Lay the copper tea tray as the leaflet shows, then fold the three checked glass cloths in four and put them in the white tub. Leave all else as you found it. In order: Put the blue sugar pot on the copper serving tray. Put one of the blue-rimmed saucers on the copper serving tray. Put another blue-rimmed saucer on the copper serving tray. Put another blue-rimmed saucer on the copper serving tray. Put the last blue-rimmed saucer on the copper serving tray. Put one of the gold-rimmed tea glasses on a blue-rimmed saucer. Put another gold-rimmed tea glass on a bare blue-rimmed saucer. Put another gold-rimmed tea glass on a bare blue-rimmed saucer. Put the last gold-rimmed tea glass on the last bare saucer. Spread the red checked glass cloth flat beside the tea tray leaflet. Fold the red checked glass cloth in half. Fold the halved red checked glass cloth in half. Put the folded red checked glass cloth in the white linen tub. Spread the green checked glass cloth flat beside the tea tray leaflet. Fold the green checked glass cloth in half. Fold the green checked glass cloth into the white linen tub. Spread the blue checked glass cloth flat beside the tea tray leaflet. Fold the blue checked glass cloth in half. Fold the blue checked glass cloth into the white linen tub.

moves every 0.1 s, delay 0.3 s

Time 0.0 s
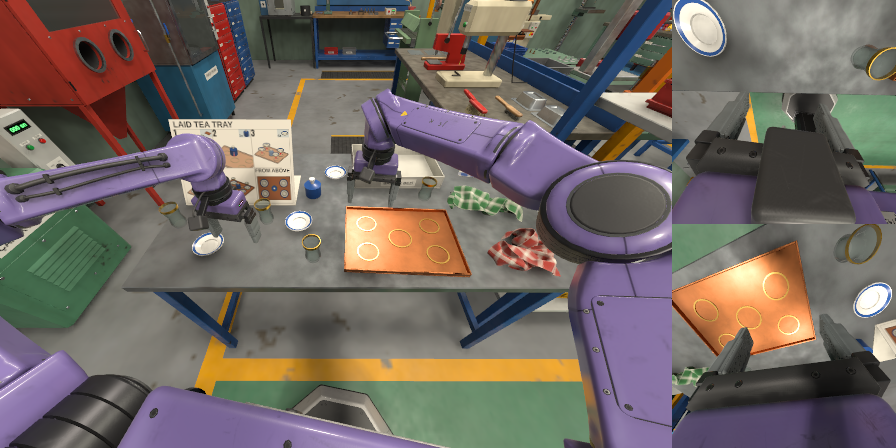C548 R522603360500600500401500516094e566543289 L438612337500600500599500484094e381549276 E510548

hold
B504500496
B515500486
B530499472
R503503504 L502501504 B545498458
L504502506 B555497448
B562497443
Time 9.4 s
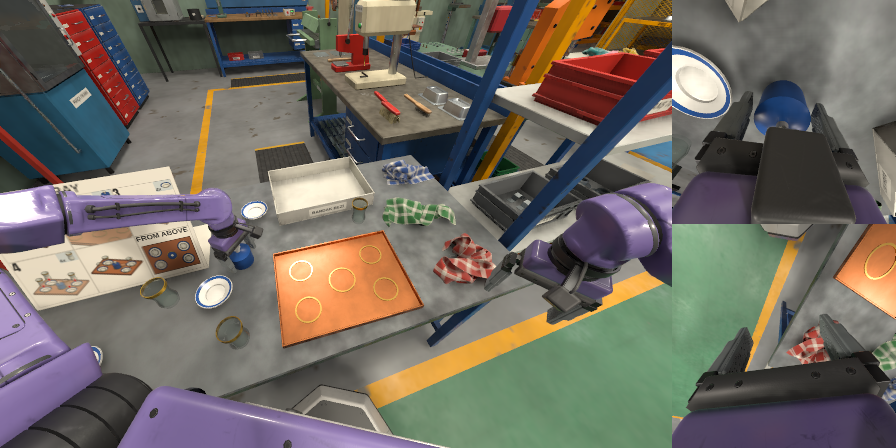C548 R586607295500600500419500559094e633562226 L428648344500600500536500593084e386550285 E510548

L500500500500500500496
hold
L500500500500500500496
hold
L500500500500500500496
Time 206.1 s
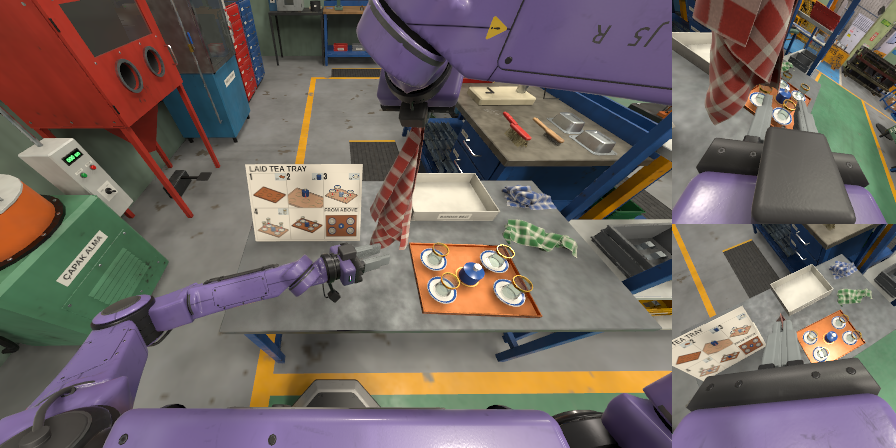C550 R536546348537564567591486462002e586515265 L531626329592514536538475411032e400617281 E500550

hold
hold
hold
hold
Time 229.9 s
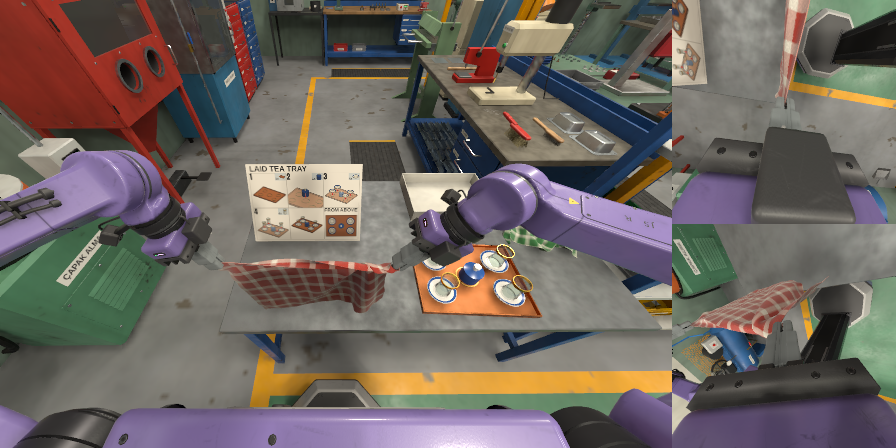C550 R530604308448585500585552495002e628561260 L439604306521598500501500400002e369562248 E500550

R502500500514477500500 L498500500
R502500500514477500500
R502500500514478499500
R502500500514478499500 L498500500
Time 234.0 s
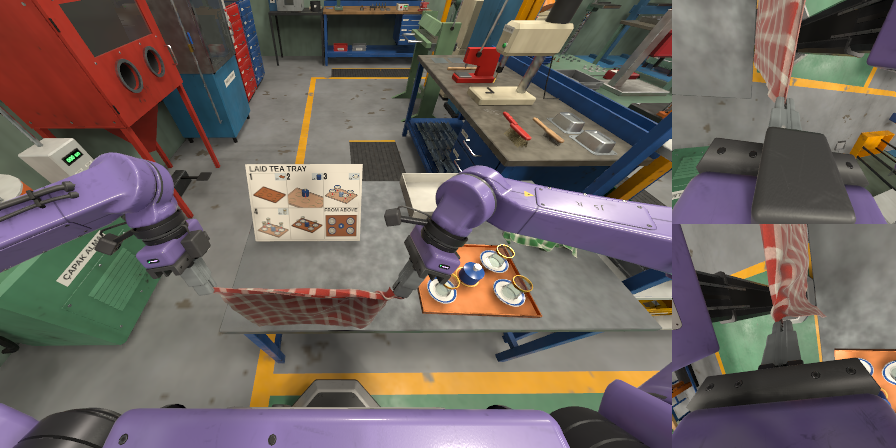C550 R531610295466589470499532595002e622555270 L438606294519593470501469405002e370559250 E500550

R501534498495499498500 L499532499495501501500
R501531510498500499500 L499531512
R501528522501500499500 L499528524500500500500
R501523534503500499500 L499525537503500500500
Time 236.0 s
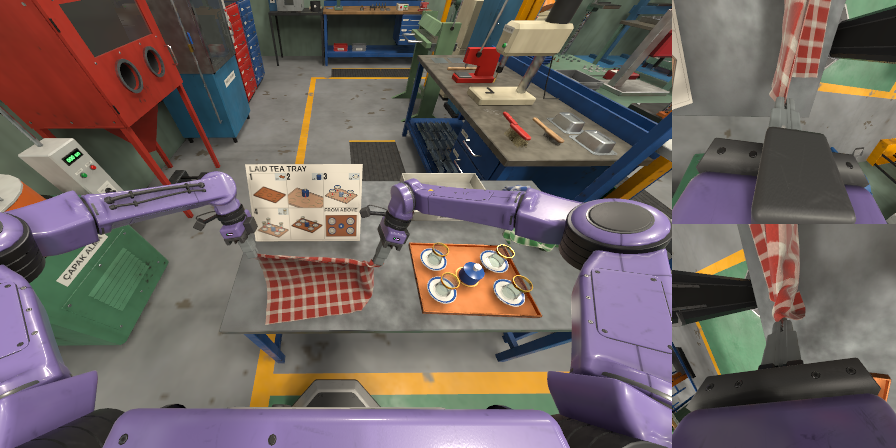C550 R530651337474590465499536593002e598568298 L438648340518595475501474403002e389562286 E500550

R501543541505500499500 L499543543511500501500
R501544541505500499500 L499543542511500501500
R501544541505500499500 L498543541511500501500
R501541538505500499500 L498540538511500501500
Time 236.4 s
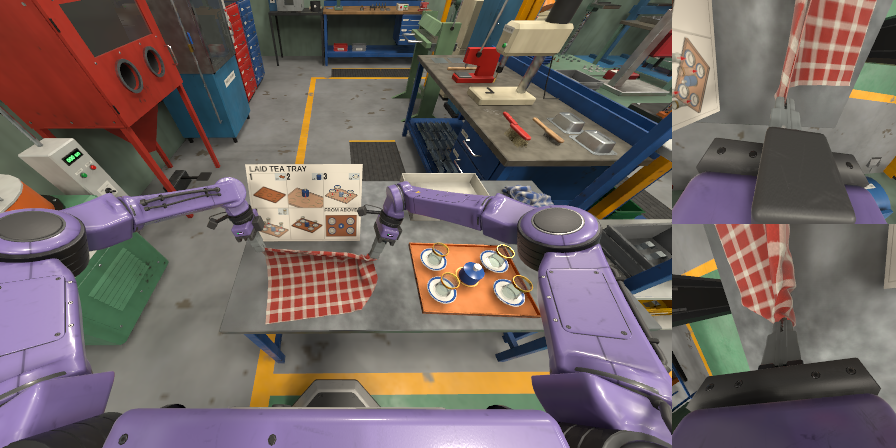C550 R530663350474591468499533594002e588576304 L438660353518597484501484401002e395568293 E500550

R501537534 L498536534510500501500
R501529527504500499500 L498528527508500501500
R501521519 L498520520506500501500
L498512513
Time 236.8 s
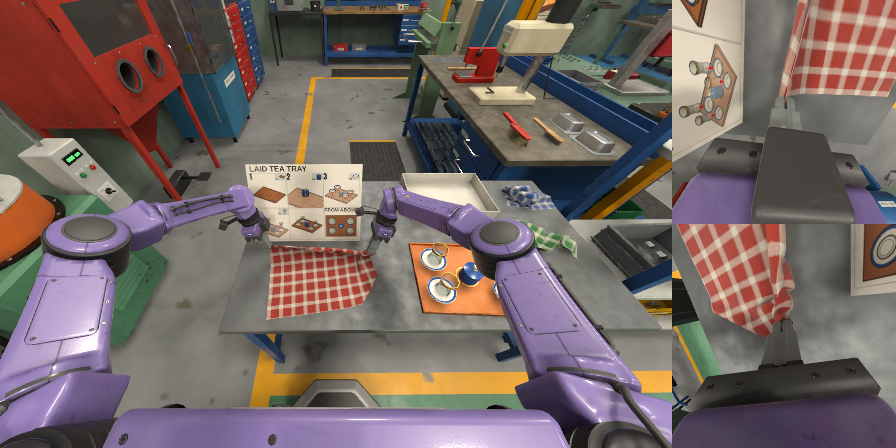C550 R530676362474592472499529596002e574588306 L437672365518598494501493400002e403577298 E500550

L499506507
hold
hold
hold
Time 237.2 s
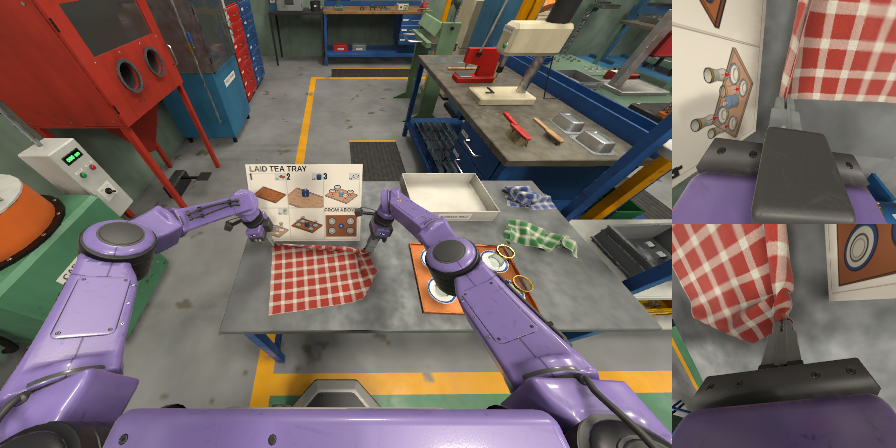C550 R530682367474593474499526596002e558600304 L437678371518598499501499400002e408583300 E500550

hold
R501501500501499500540
hold
R501500500
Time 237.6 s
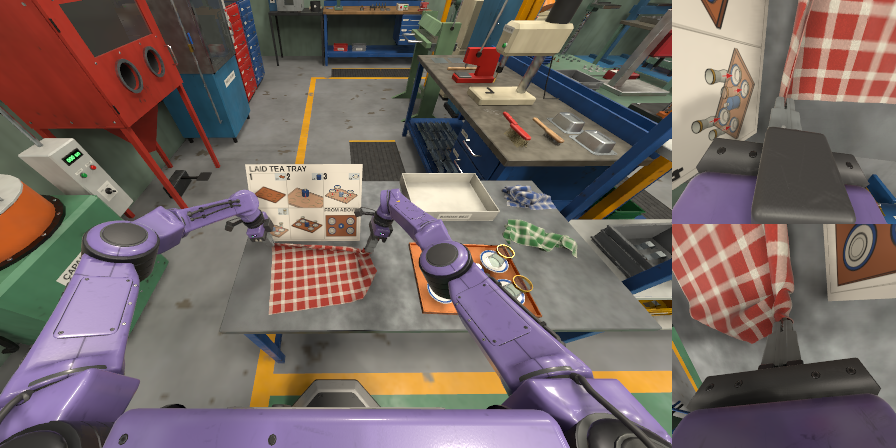C550 R530682368474593475499526597002e555601304 L437679371517598500501499400002e408584301 E500550

R499500500500500500500e498500500
Re497501499
hold
hold
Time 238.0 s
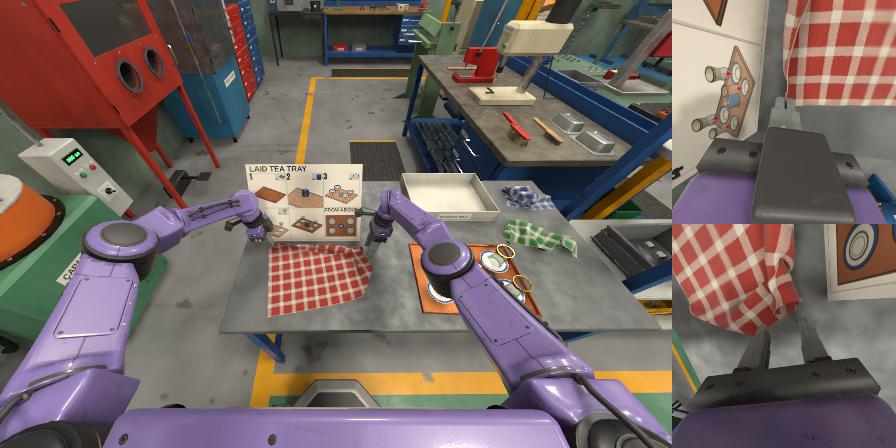C550 R530682368474593475498525597042e556601304 L437679371517599500501500400002e408584301 E500550

hold
hold
R501497500
R501494500
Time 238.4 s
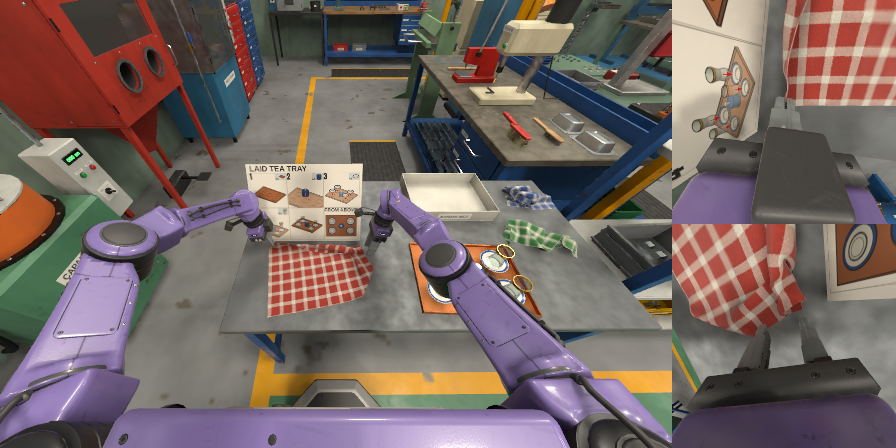C550 R530682368474593475499526597042e555601304 L437679371517599500501500400002e408584301 E500550

R501488500501500499500
R502483500503499497500e538470509
R504479499506499494500 Le497504498
R505476497509499492500
R506474496512499489500
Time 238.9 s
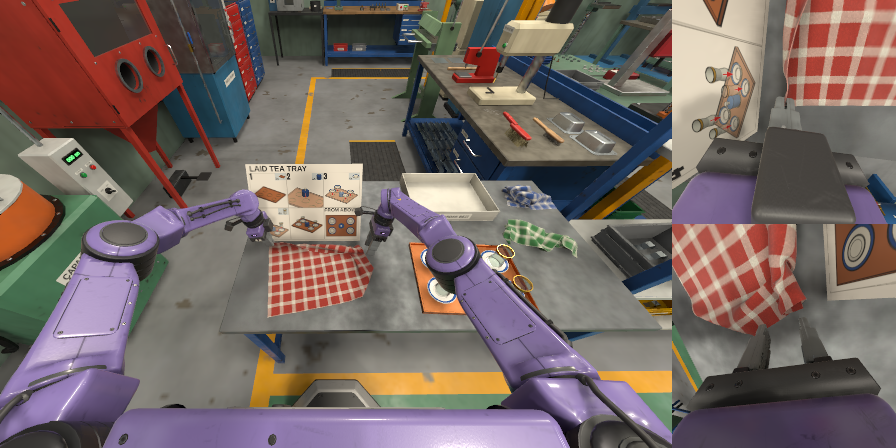C550 R530681368475594475499526597042e558599305 L437679371517599500501500400002e408584301 E500550

R506474494514498487500
R507476493514498487500
R507478493513498487500
R506482495511498489500
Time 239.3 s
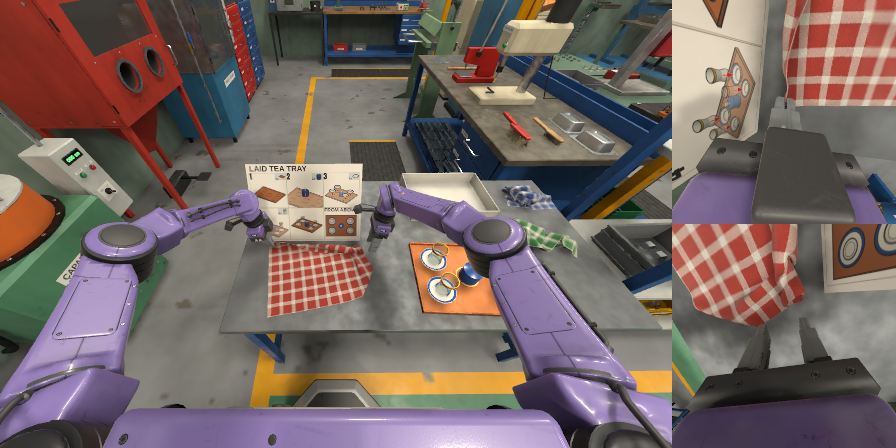C550 R532674367484597484500517599042e571587307 L437678371517599500501500400002e408584300 E500550

R505487496508499492500
R503492497505499495500
hold
hold
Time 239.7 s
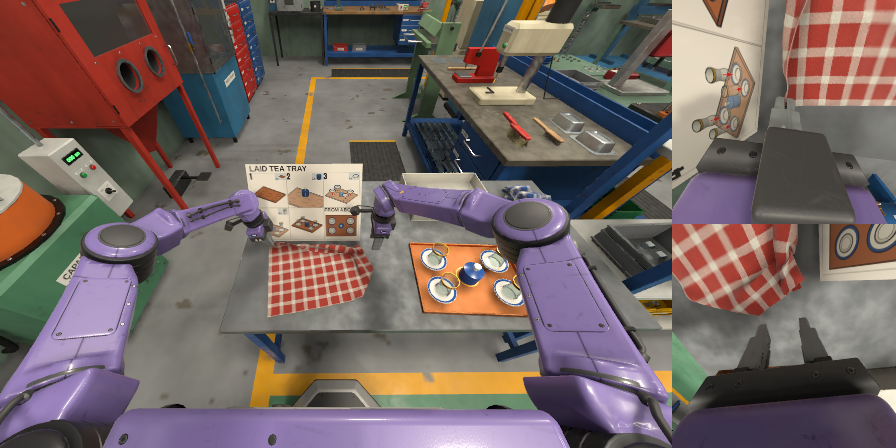C550 R534667366496600497499503600042e579575306 L437678372517599500501500400002e408585300 E500550

hold
hold
hold
R500499500 L500499500
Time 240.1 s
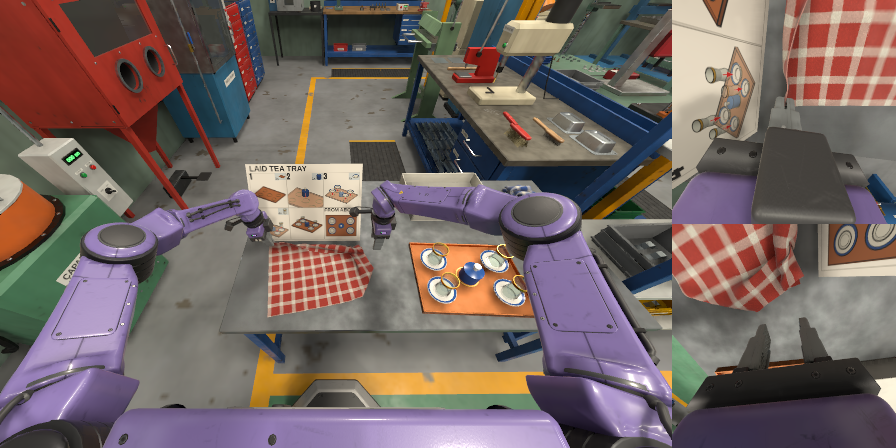C550 R535666365500600500499500600042e580572306 L437678371517599500501500400002e408585300 E500550

Re498499500 Le498501499
Re499501499 Le497502499
Re501504499 L500499500e494504498
Re503507498 Le493506498
R500499500e504509497 L500498500500500499500e492508497
Re504511497 Le492510497
Re504512497 Le492511496
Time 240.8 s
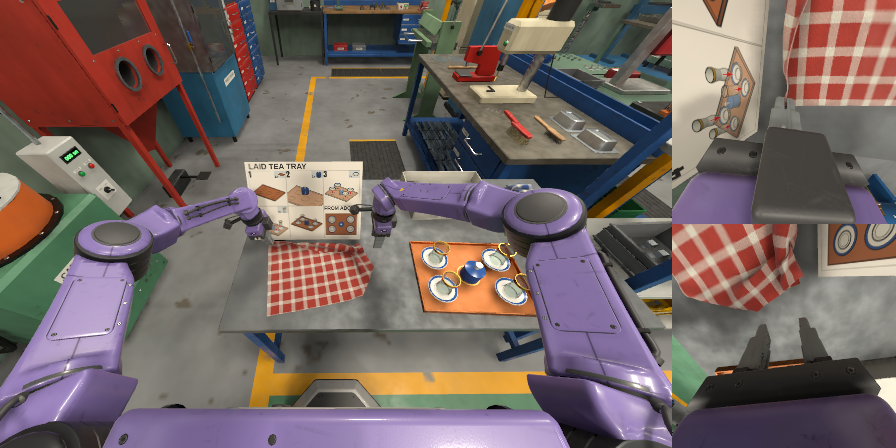C550 R535663365500600500499500600042e580569306 L437675372517599500501500400002e407582300 E500550

Re504512496 L500500500e493512496
Re503513496 Le493513496
Re503513496 Le494513497
Re502512496 Le495512497
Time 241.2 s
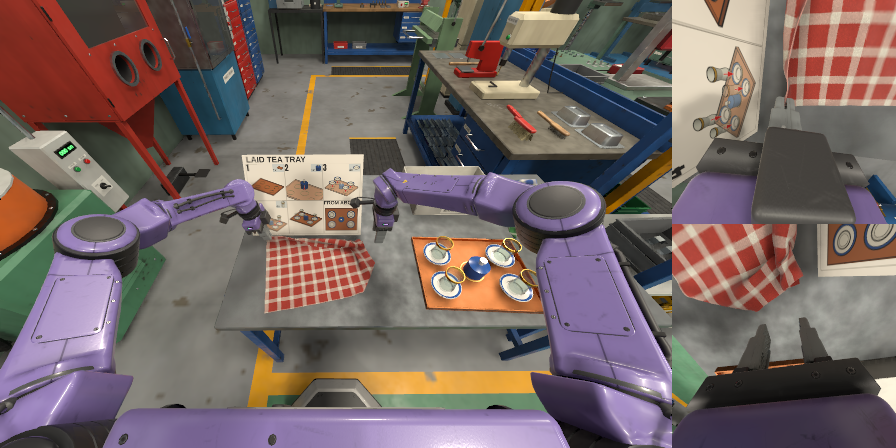C550 R535655365500600500498500600042e581564305 L437668372518598500501500400002e405577299 E500550

R500500500 L500500500
Re501509498 Le497508498
hold
R500501499
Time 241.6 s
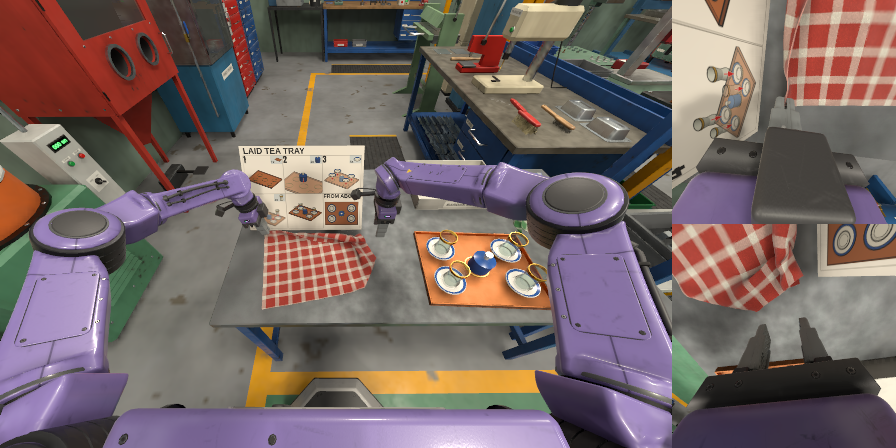C550 R534647365500600500498500600042e582560304 L437659372518598500501500400002e403573298 E500550

hold
hold
hold
R495500495500502499500
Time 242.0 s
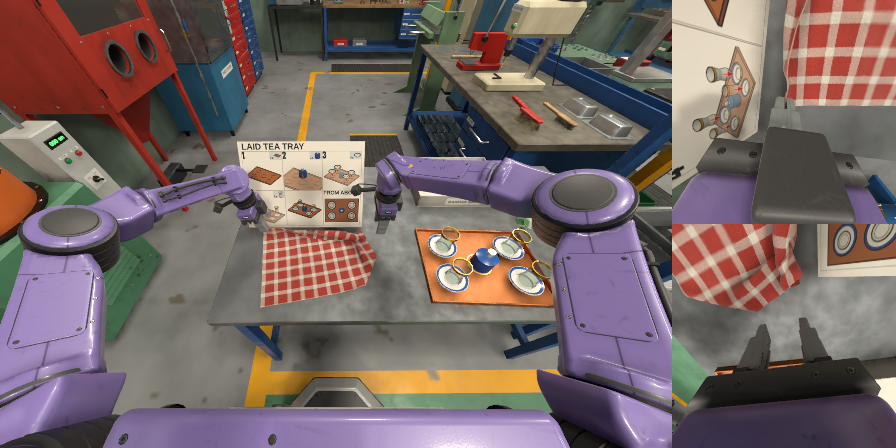C550 R534644365500600500498500600042e582559303 L437656372518598500501500400002e402572298 E500550

R488500489500505499503
R476499477500510500500
R465499467500515500500
R456498458500519500500
R453498454500521500500
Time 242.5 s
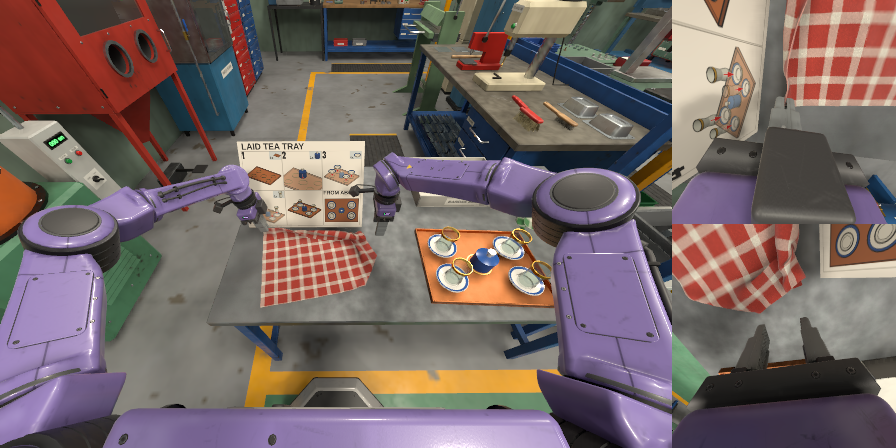C550 R533644364500600500501500600045e582558303 L437656372518598500501500400002e402572297 E500550

R463498464500516500500e498503501
R477499477e508521503
Re517536504
Re520543503
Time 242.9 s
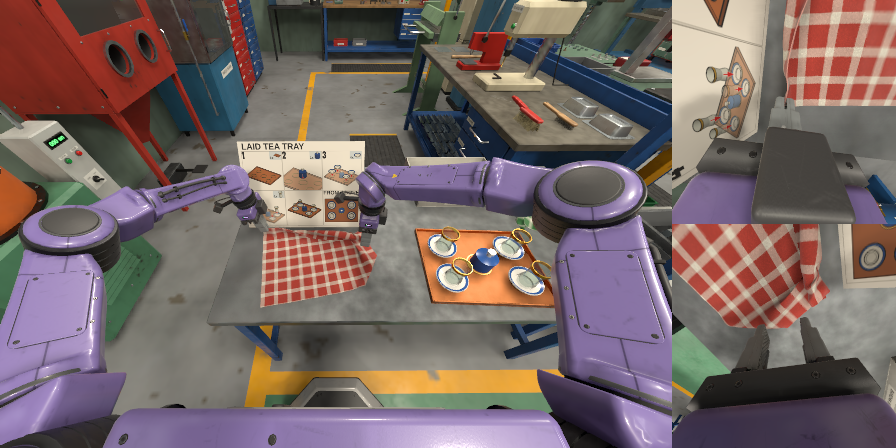C550 R521643352500600500519500598045e580555303 L437656372518598500501500400002e402572298 E500550

Re518545502
Re514545501
R492500493500504500500e508540501
R477500479500511500500e497530503
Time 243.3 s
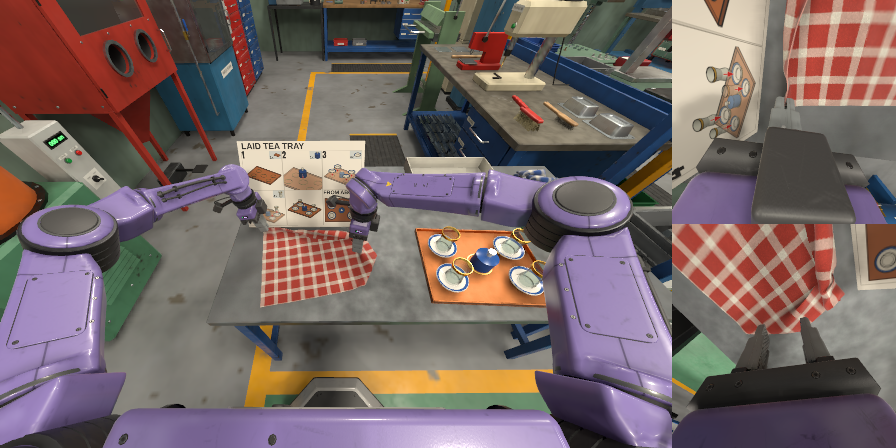C550 R516643348500600500525500597045e583562304 L437656372518598500501500400002e402571297 E500550

R461500466500517500500
R449501458501520499500
R441501457501521499500
R437502460501521499500
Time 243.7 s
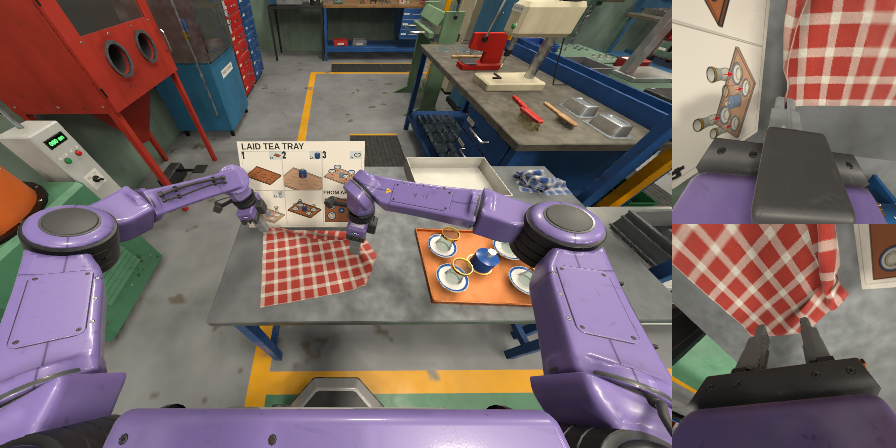C550 R513643345500600500530500595045e586575304 L437656372518598500501500400002e402572297 E500550

R435504462501520499500
R435505463501520499500
R434505464502519499500
R434504464502519499500
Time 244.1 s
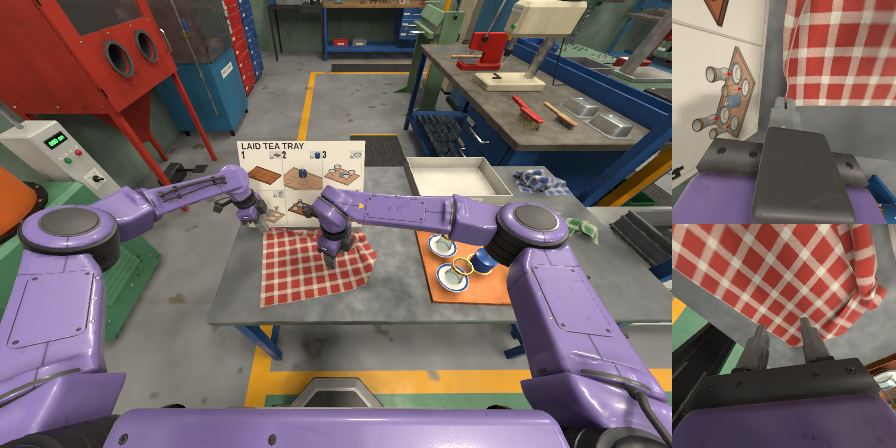C550 R497643333501600501550499587045e577578307 L437656372518598500501500400002e402571298 E500550

R434505464502519500500
R435505465502519500500
R438507468501518500500
R443510472501515500500
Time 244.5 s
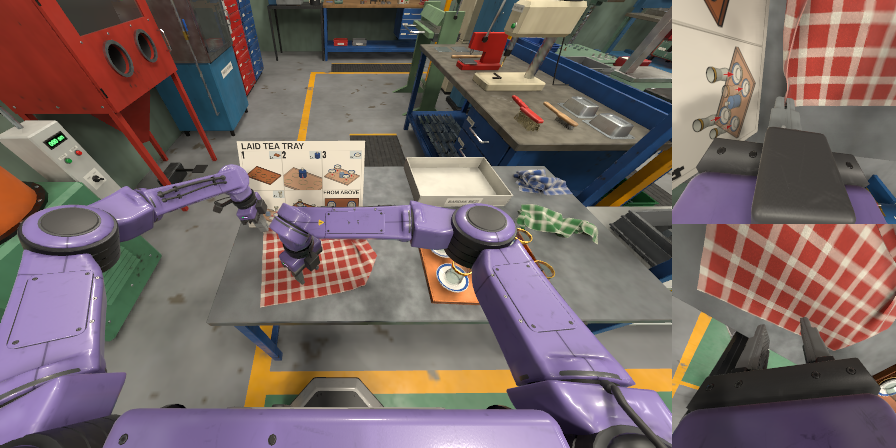C550 R477645322503600502566496575045e560580308 L437656372518598500501500400002e402571298 E500550

R451515479501511500500
R459519487501507500500
R469520493
R478517498
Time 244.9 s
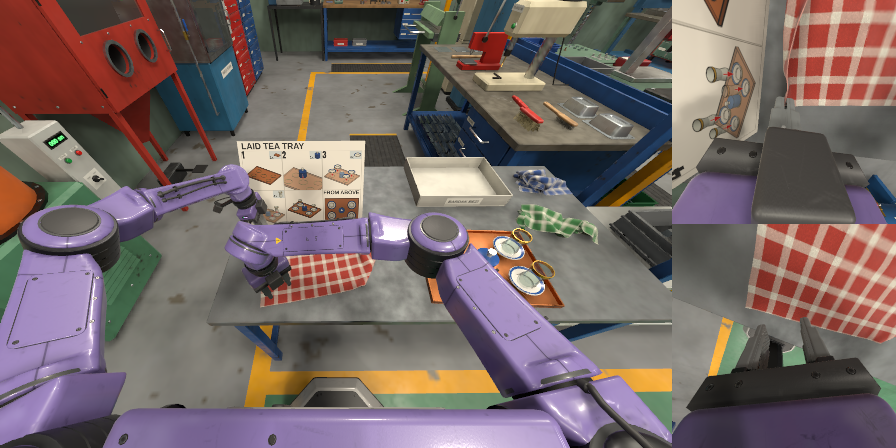C550 R461647313504600502577495563045e542583305 L437656372518598500501500400002e402571298 E500550

R486512499
R493507500
hold
hold
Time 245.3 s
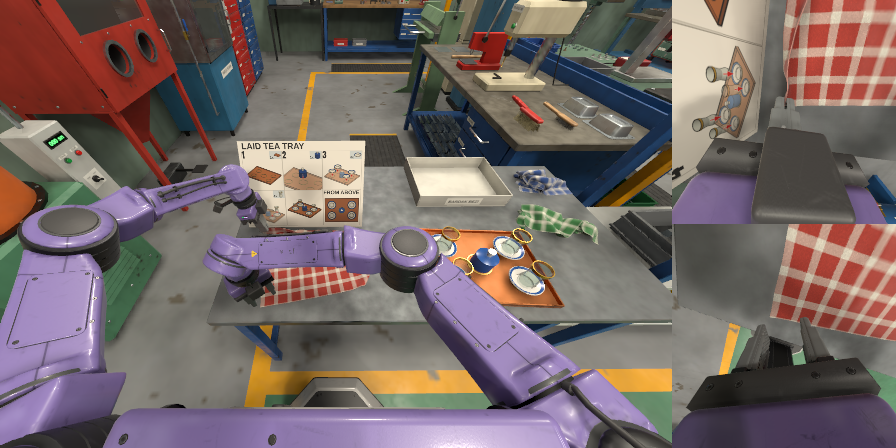C550 R449653310505600503581495558045e530586300 L437656372518598500501500400002e402571298 E500550

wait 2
R500504500
R500509500
R499516499
R499521499
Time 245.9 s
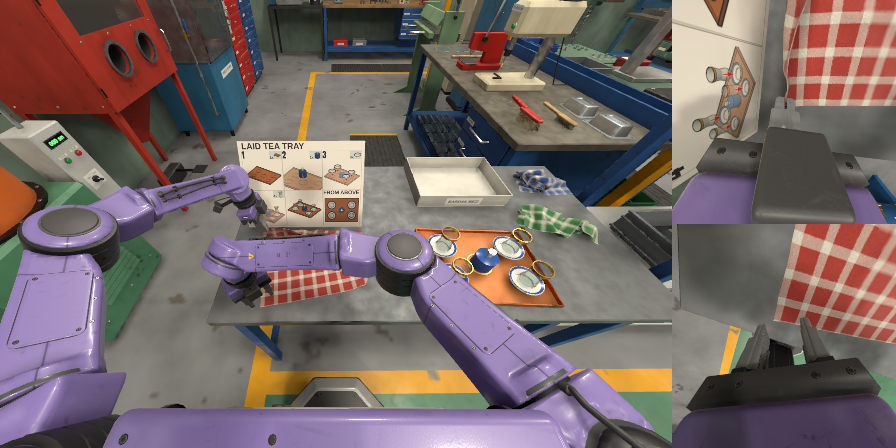C550 R448654310504600503581495558045e528587299 L437656372518598500501500400002e402571298 E500550

R499522499
R499521499
R500518500
R500514500
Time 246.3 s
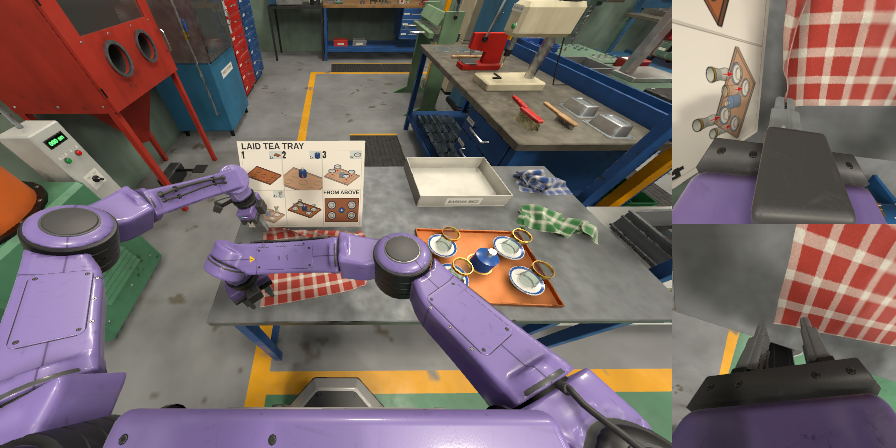C550 R448657310505600503581495558045e528589299 L437656372518598500501500400002e402571298 E500550

R500510500
R500506500
hold
hold
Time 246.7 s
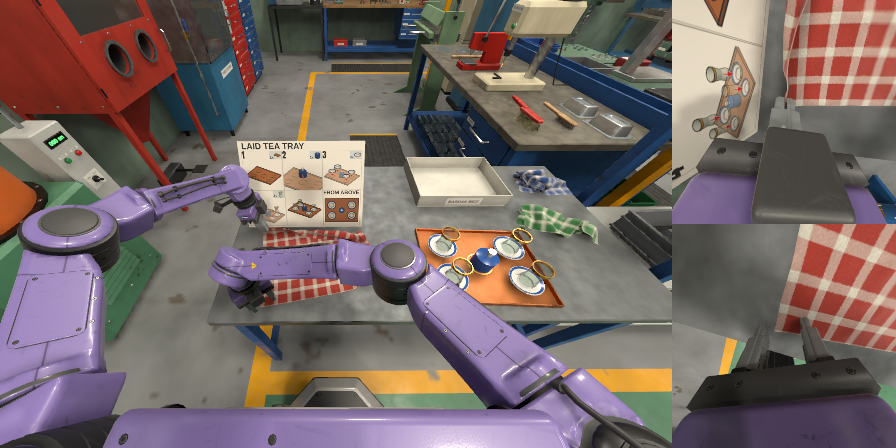C550 R448663310505600503581495558045e527592297 L437656372518598500501500400002e402571298 E500550

hold
hold
R500500500500500500495
hold
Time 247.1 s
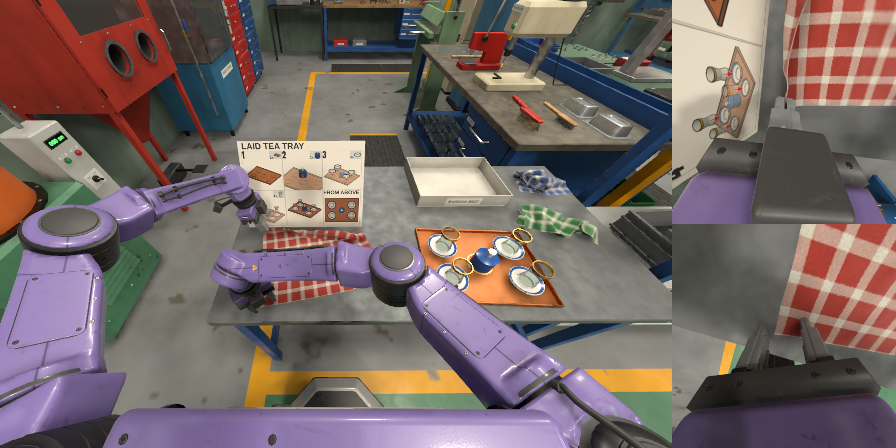C550 R448665310504600503581495558045e527593297 L437656372518598500501500400002e402571298 E500550

hold
hold
R501500500500500500493
hold
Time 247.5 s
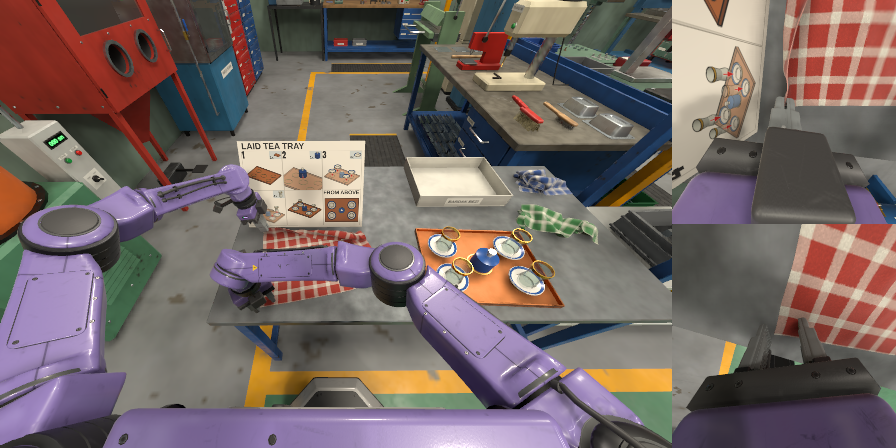C550 R447665310504600503581495558040e527593297 L437656372518598500501500400002e402571298 E500550

hold
R500500500
R500500500500500500493
hold
hold
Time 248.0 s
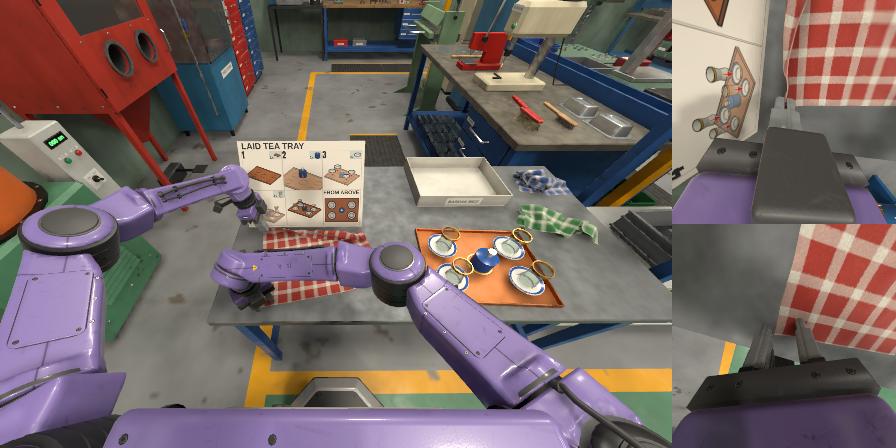C550 R448665310504600503581495558033e527593297 L437656372518598500501500400002e402571298 E500550

hold
R500500499500500500493
hold
hold
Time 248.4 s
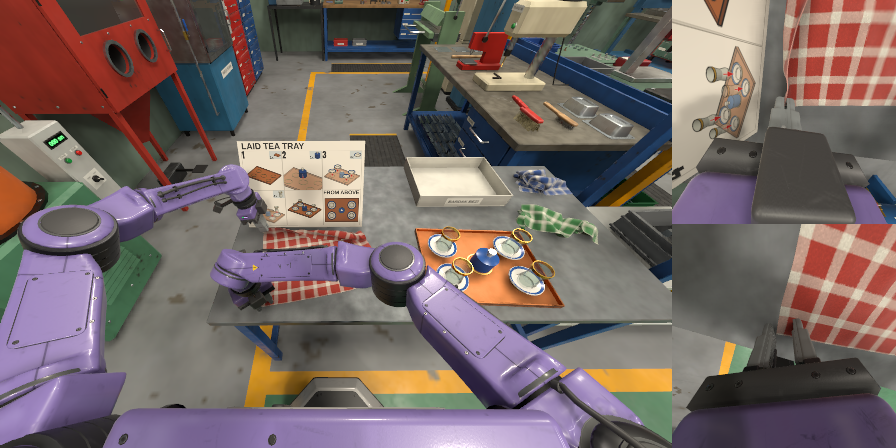C550 R448665310505600503581495558026e527593297 L437656372518598500501500400002e402571298 E500550

hold
R500500500500500500494
hold
hold
hold
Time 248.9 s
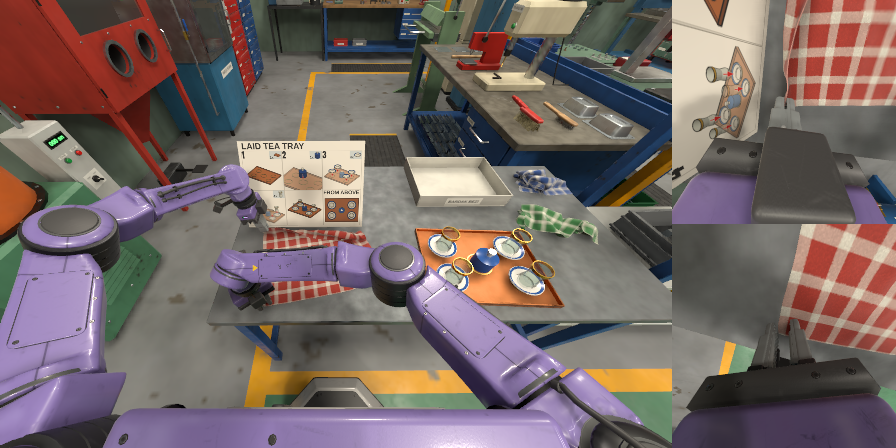C550 R448665310505600503581495558019e527593297 L437656372518598500501500400002e402571298 E500550

R500499500500500500495
hold
R500500500500500500495
hold
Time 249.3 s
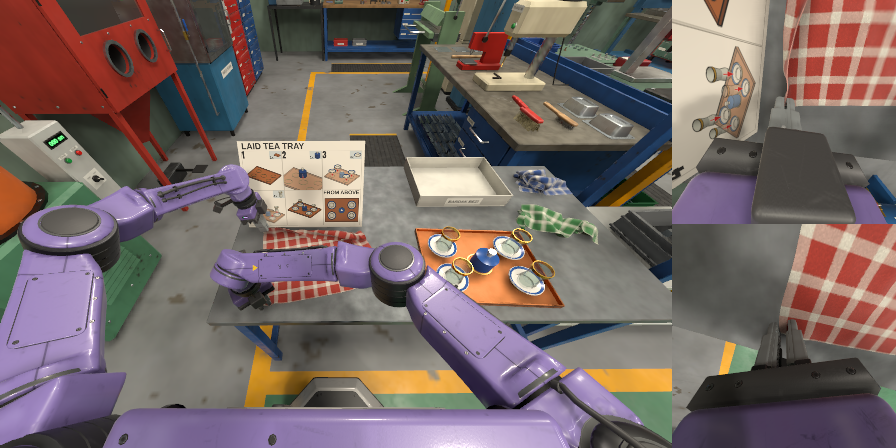C550 R448665310505600503581495558006e527593297 L437656372518598500501500400002e402571298 E500550

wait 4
R501497500499500501500
R501494500498500502524
R501490500498500504500
R500488500498500504535
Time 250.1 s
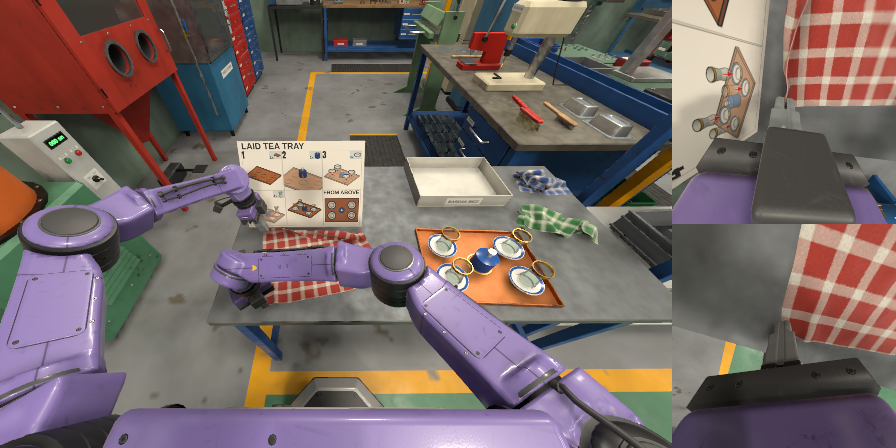C550 R447665310505600503581495558000e527593297 L437656372518598500501500400002e402571298 E500550

R500488500498500503500
R500489500
R500492500
R500494500
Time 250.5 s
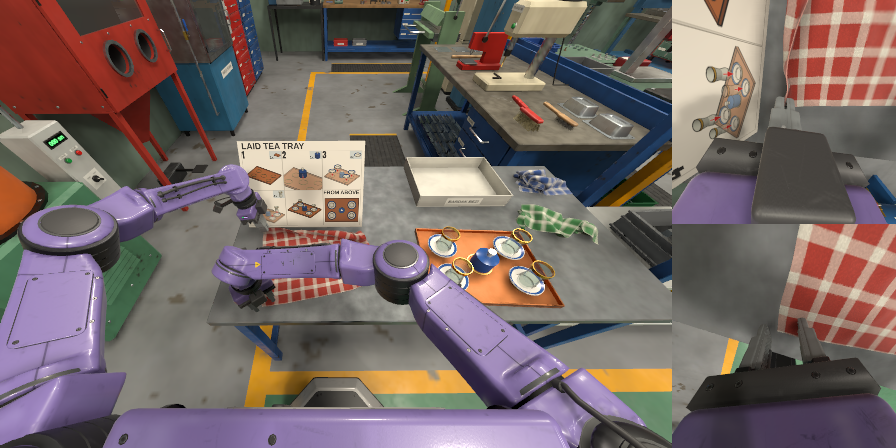C550 R448663310502600501581498558048e529593298 L437656372518598500501500400002e402571298 E500550

hold
hold
hold
hold
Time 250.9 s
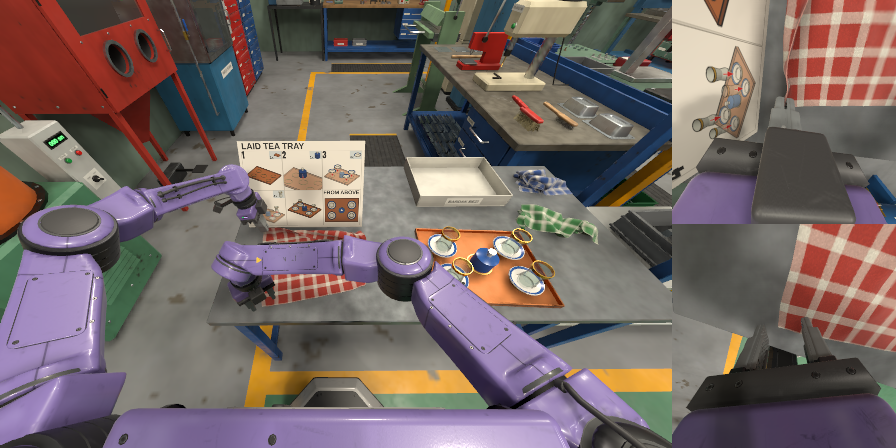C550 R448660310500600500581500558048e530592299 L437656372518598500501500400002e402571298 E500550

R501502501
R503504502
R505508503
R506510503
R504511502
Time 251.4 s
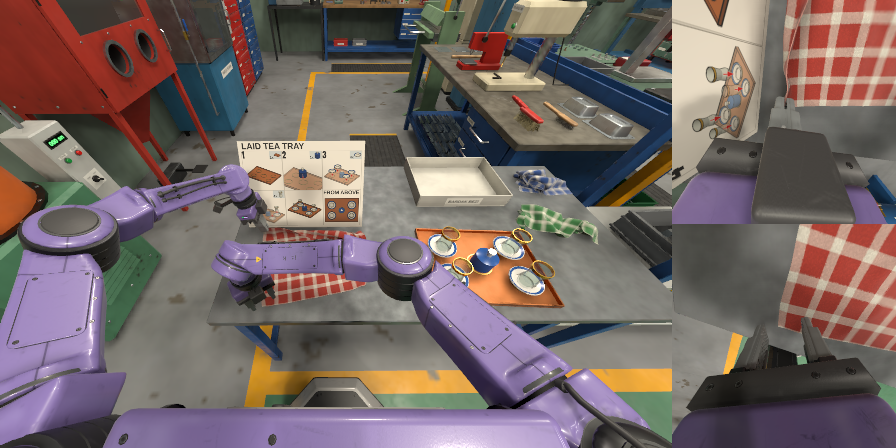C550 R448660310500600500581500558048e530592299 L437656372518598500501500400002e402571298 E500550

R502511501
R501509501
R501507500
R501505500
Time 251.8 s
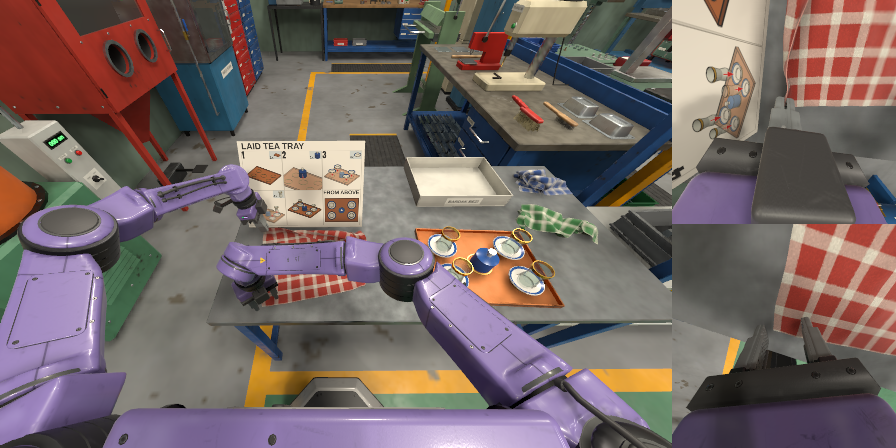C550 R449663311500600500581500558048e531593299 L437656372518598500501500400002e402571298 E500550

hold
R500501500
hold
hold
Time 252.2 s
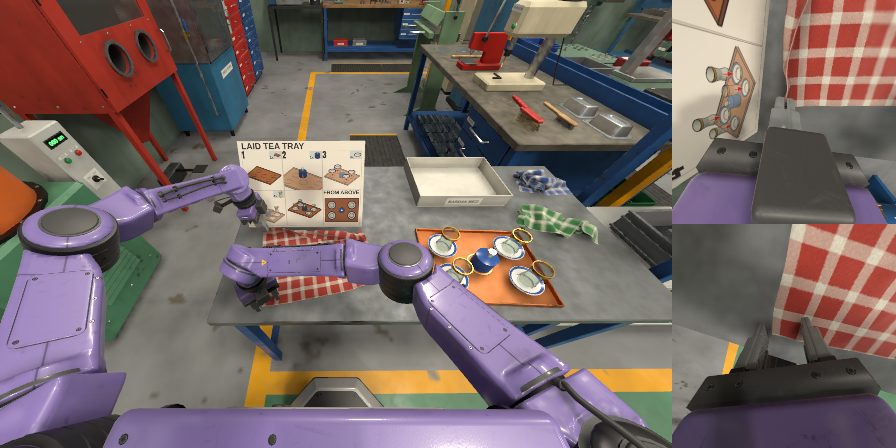C550 R449665311501600500581500558048e531594299 L437656372518598500501500400002e402571298 E500550

R500500500500500500494
hold
hold
hold
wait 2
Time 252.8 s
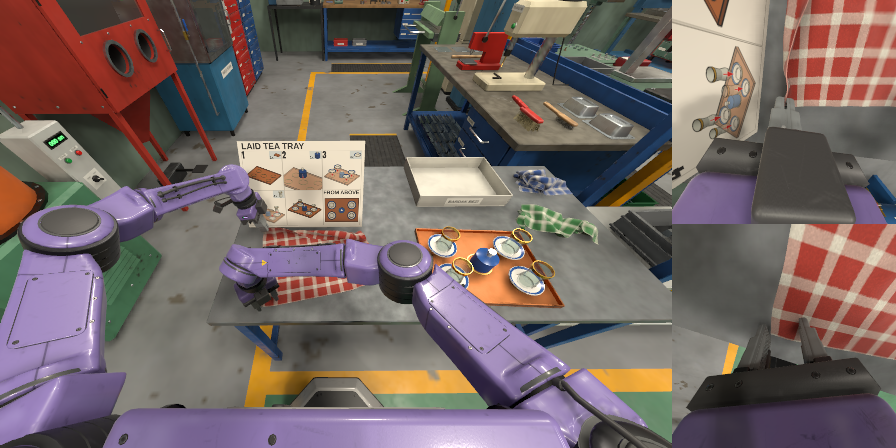C550 R449665311501600500581500558042e531594299 L437656372518598500501500400002e402571298 E500550

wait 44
R500500500500500500493
hold
hold
hold
R500500500500500500494
hold
R500500500500500500495
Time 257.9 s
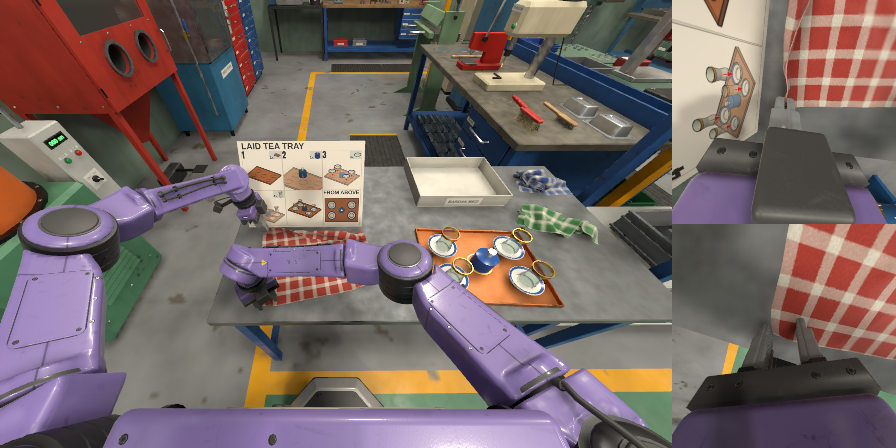C550 R449665311501600500581500558035e530594299 L437656372518598500501500400002e402571298 E500550

hold
hold
hold
R500500499500500501494
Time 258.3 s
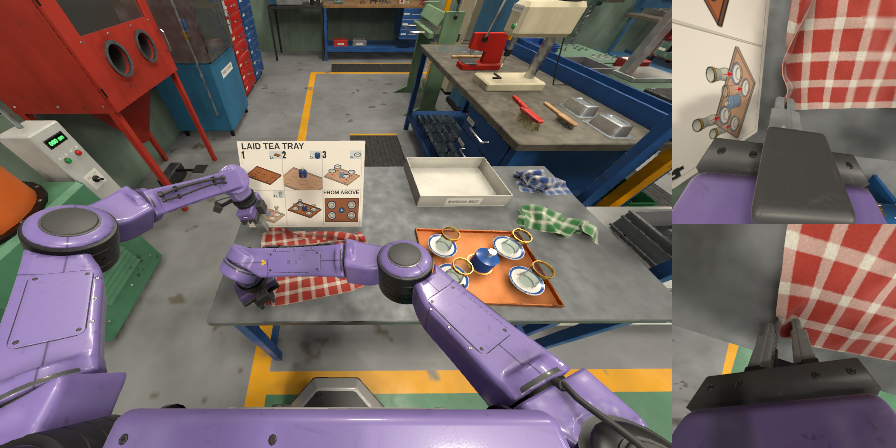C550 R449665311501600500581500558024e530594299 L437656372518598500501500400002e402571298 E500550

hold
hold
R500500500500500500500
hold
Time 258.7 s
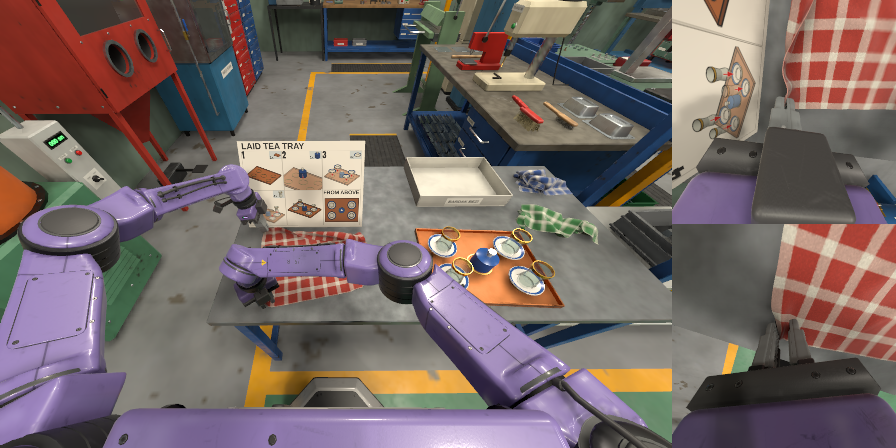C550 R449665311501600500581500558018e530594299 L437656372518598500501500400002e402571298 E500550

R500500500500500500494
hold
hold
hold
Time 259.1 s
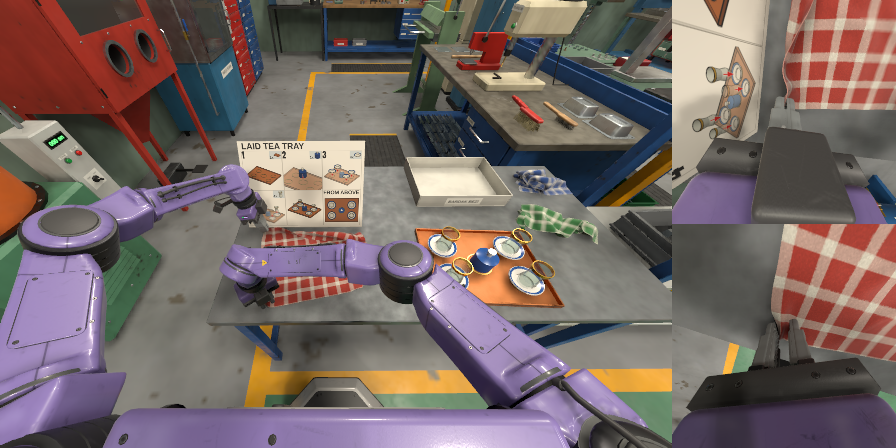C550 R449665311500600500581500558018e531594299 L437656372518598500501500400002e402571298 E500550

R501500500500500500496
hold
R500500500500500500495
R500500500
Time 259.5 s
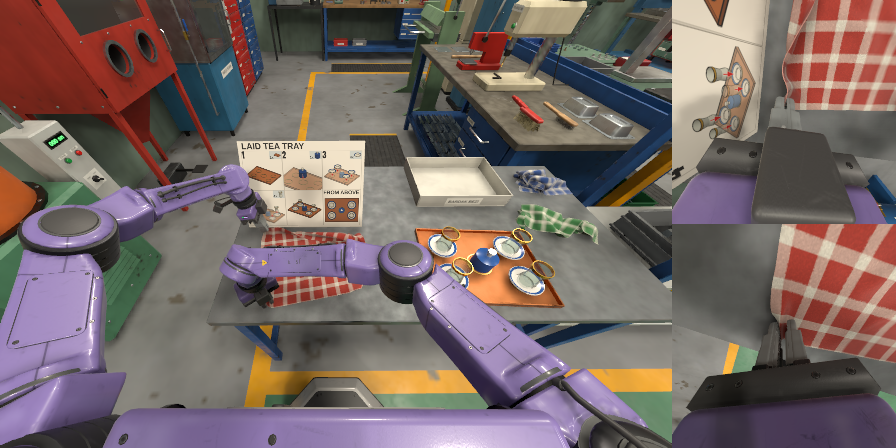C550 R449665311500600500581500558012e531594299 L437656372518598500501500400002e402571298 E500550

hold
hold
hold
hold
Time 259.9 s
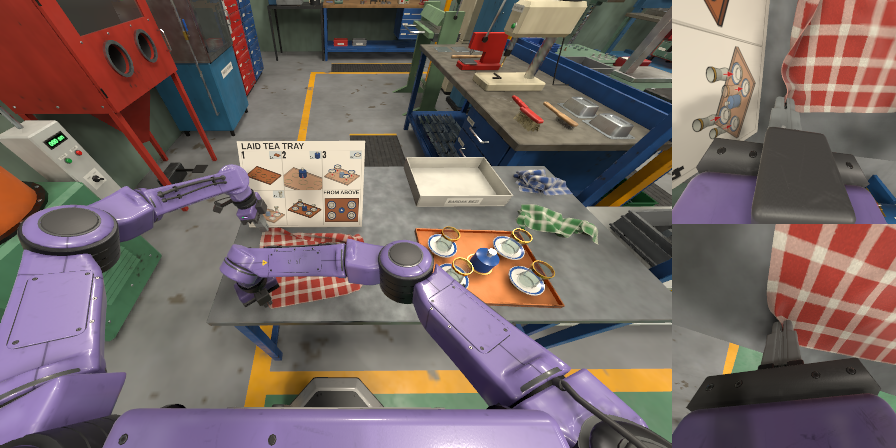C550 R449665311500600500581500558003e531594299 L437656372518598500501500400002e402571298 E500550

R503497500500499500500 L500497499500497501500
R505492500 L500493497499494501500
R510484499500498500500 L499486495497488501500
R514477499500497500500e516489510 L499480493496483501500
R517471498500495500500e520488511 L499475491495479501500
R519468499500495500500 L499472490494477502500
R520467498500495499500 L499471490493476502500
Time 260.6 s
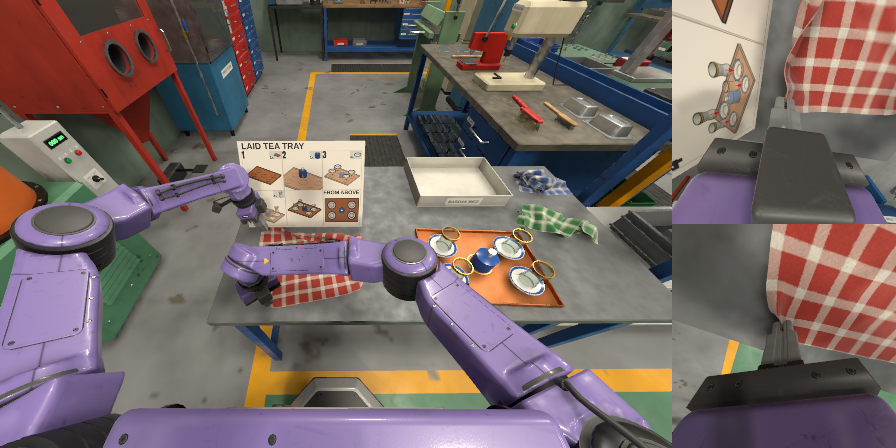C550 R451663311500600500581500559003e532593300 L437654371517599500508498400002e402570297 E500550

R521466498500495499500 L499470490493475502500
R521466498500495499500 L499470489493475502500
R521466498500495500500 L499470489493475502500e497481493
R520466498500495500500 L499470489493475502500
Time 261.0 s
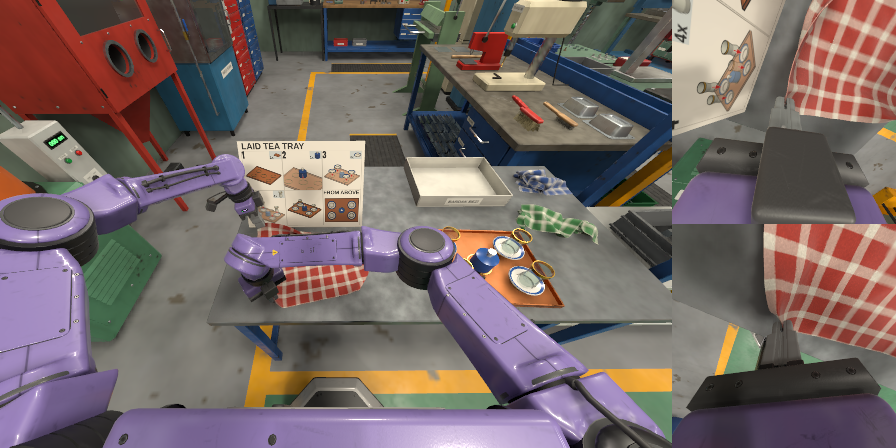C550 R455655311500600500578500563003e539590303 L436647368516599498528494404002e400564295 E500550

R520466498500494500500 L499471489493475502500
R520466498500494500500 L499471489493475502500
R521466499500494500500 L499471489493475501500
R521468499500494500500 L500471489492475501500
